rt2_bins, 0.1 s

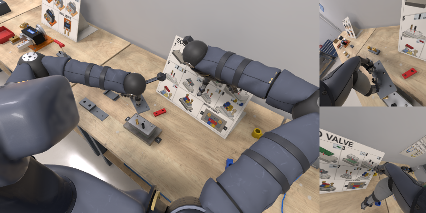R 543 -255 252, 0 0 -100, 50 -87 0, 96, tips 15 -12 123, 21 106 124, 4 106 125, -13 107 122, -28 104 102. L 516 51 151, 0 0 -100, -79 -62 0, 42, tips 15 -17 124, 24 -77 125, 6 -70 124, -10 -42 56, -22 -41 51. Base. Camera 22 -191 799, 59 16 -79, 23 -97 -3

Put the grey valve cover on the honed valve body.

0 128 128 128 128 128 128 0 128 128 128 128 128 128 128 128 128 128 128 128 128 128 128 121 125 127 129 128 143 184 128 128 128 128 128 128 128 128 128 128 128 128 128 128 128 128 128 128
